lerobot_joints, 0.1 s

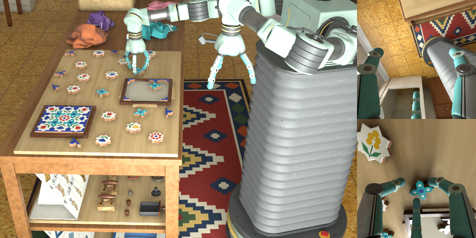R joints 75 35 -76 25 -130 97 8, 601 -482 35, 0 0 -100, -66 75 -1, 56, tips 0 -36 147, 31 18 147, -31 18 147. L joints 108 42 -86 111 -115 124 -63, 422 190 310, 0 0 -100, 0 -100 0, 142, tips 0 82 147, 71 -41 147, -71 -41 147. Torso joints 351. Base. Camera 932 1460 1018, -22 -81 -54, -97 26 1
{"right_j1.pos": 74.7, "right_j2.pos": 34.6, "right_j3.pos": -76.3, "right_j4.pos": 24.5, "right_j5.pos": -129.6, "right_j6.pos": 97.1, "right_j7.pos": 8.5, "right_grip.pos": 39, "right_thumb_x.pos": 0.0, "right_thumb_y.pos": -35.8, "right_thumb_z.pos": 146.6, "right_index_x.pos": 31.0, "right_index_y.pos": 18.2, "right_index_z.pos": 146.8, "right_middle_x.pos": -31.2, "right_middle_y.pos": 18.2, "right_middle_z.pos": 146.9, "left_j1.pos": 108.2, "left_j2.pos": 41.9, "left_j3.pos": -86.4, "left_j4.pos": 110.5, "left_j5.pos": -114.6, "left_j6.pos": 124.2, "left_j7.pos": -62.5, "left_grip.pos": 100, "left_thumb_x.pos": 0.0, "left_thumb_y.pos": 82.0, "left_thumb_z.pos": 146.6, "left_index_x.pos": 71.1, "left_index_y.pos": -41.0, "left_index_z.pos": 146.5, "left_middle_x.pos": -71.1, "left_middle_y.pos": -41.0, "left_middle_z.pos": 146.5, "t1.pos": 351.3, "forward.pos": 0.0, "left.pos": 0.0, "turn_left.pos": 0.0}

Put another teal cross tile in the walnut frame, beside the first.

{"right_j1.pos": 74.4, "right_j2.pos": 34.3, "right_j3.pos": -76.1, "right_j4.pos": 24.0, "right_j5.pos": -129.4, "right_j6.pos": 96.6, "right_j7.pos": 8.5, "right_grip.pos": 32, "right_thumb_x.pos": 0.0, "right_thumb_y.pos": -30.8, "right_thumb_z.pos": 146.7, "right_index_x.pos": 26.4, "right_index_y.pos": 15.2, "right_index_z.pos": 146.8, "right_middle_x.pos": -26.2, "right_middle_y.pos": 15.1, "right_middle_z.pos": 146.9, "left_j1.pos": 108.2, "left_j2.pos": 41.9, "left_j3.pos": -86.4, "left_j4.pos": 110.6, "left_j5.pos": -114.6, "left_j6.pos": 124.2, "left_j7.pos": -62.5, "left_grip.pos": 100, "left_thumb_x.pos": 0.0, "left_thumb_y.pos": 82.0, "left_thumb_z.pos": 146.6, "left_index_x.pos": 71.1, "left_index_y.pos": -41.1, "left_index_z.pos": 146.5, "left_middle_x.pos": -71.1, "left_middle_y.pos": -41.1, "left_middle_z.pos": 146.5, "t1.pos": 351.3, "forward.pos": 0.0, "left.pos": 0.0, "turn_left.pos": 0.0}
